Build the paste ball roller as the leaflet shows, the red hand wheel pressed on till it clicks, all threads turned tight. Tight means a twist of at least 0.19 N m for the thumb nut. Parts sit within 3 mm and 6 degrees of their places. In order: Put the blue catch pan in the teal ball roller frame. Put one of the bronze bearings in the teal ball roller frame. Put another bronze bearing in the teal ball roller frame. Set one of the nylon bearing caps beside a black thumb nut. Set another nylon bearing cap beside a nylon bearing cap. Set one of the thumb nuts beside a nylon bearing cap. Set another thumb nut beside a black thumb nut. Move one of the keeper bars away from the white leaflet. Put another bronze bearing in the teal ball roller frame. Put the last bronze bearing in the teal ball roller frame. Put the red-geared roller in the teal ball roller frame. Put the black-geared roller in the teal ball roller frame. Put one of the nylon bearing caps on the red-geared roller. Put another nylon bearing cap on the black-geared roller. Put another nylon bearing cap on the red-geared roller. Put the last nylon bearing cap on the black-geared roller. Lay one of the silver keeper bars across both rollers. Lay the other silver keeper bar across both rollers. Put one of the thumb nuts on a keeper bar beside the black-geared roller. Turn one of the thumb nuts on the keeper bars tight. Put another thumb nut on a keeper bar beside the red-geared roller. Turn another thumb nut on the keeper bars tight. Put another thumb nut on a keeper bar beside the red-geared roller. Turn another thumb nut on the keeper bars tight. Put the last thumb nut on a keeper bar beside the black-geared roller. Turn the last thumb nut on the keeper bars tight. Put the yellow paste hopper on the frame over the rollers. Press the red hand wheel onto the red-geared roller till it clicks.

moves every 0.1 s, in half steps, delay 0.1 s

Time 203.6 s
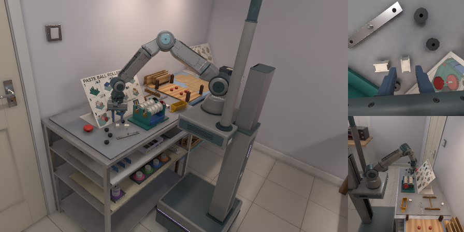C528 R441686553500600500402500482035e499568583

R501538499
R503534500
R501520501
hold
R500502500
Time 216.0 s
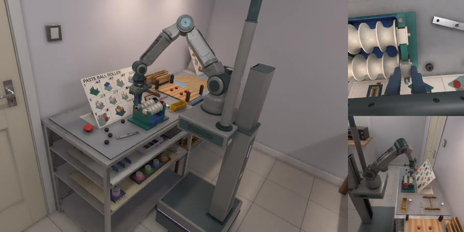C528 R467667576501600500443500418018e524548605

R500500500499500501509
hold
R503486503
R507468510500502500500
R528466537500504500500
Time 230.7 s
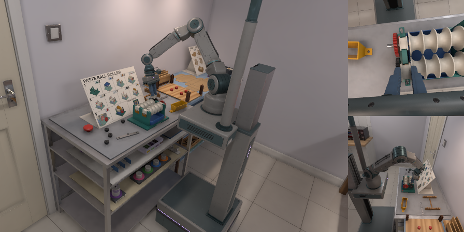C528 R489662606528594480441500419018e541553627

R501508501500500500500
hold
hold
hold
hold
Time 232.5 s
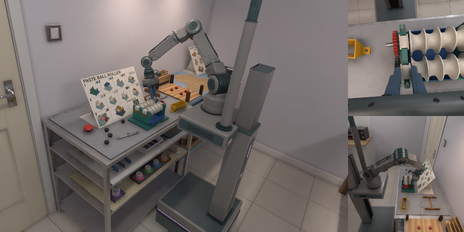C528 R489666606529594480443500418018e540555629

hold
hold
hold
hold
R500498500
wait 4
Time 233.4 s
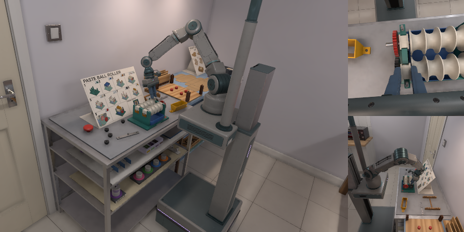C528 R489666606529594480443500418018e540555629

R501500499
R503502500
R503502503
hold
R501500501
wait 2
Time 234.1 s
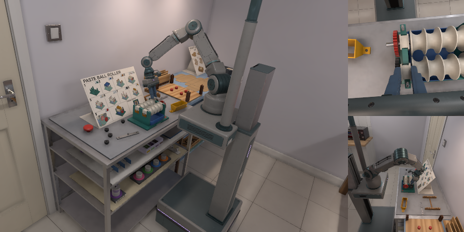C528 R489666606529594480443500418018e540555629

R501500499
hold
hold
hold
R500500497
R501502496
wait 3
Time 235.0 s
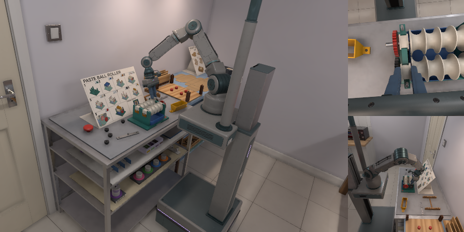C528 R489666606529594480443500418018e540555629

hold
hold
R501498499
hold
hold
R501500499500500500510
R501500499500500500509
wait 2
R500486500501502499500
R500464500504506498500
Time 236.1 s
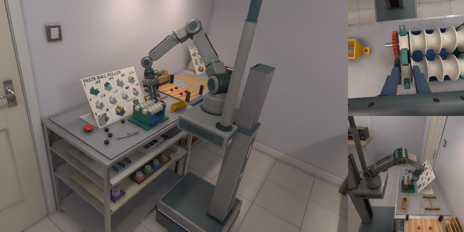C528 R489666606529594480443500418027e540555628

R505460521514522497500
R513480559530546495500
R517512596541566495503
R520536615547574497500
R520550624547576500500
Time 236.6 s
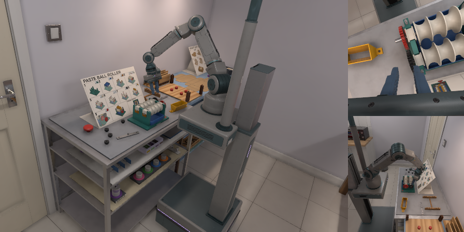C528 R491661616527596490422516440027e543548623

R522554625545574504500
R522556625547574509500
R523556627546576513500
R522554625543576516500
R520552624543574519500
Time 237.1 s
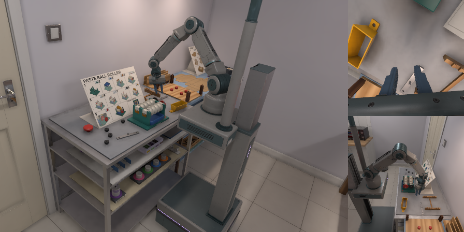C528 R497674648523597512403522511030e537551622

R518550603536560517500
R512548569526540513500
R507536537514522508500
R503518514
R500504503
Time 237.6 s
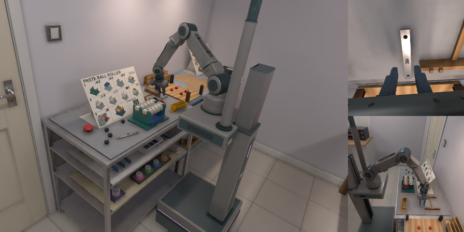C528 R501686670520594527418501557030e529559624

hold
hold
R500522500
R500542500
R500548500
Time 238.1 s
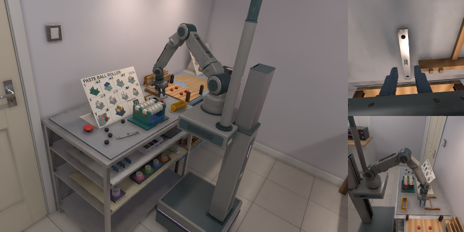C528 R501688671520594528418500557030e528560624

R500534500
R500518500
hold
hold
R500500500500500500470
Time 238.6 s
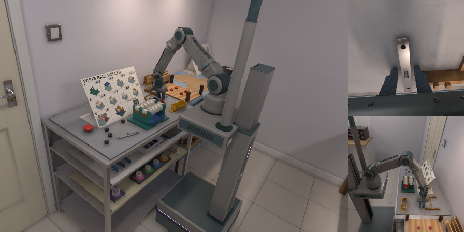C528 R501696671520594528418500557030e525566626

hold
hold
hold
R500498500
R501486499
R500470500
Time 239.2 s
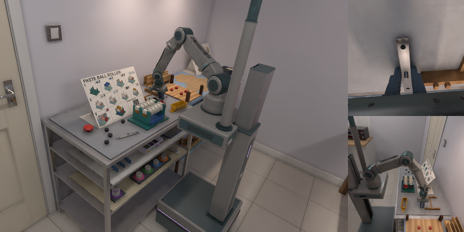C528 R501696671520594528418500557017e525566626

R500462500e521474498
R500464500
R501476501
hold
hold
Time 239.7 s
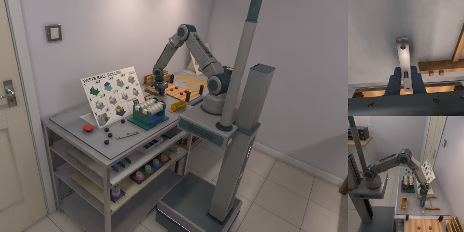C528 R501688671519594528418500557017e529560625

hold
R498488476500514503500
R496474449497532506500
R492456415495550509500
R491446393493566510500
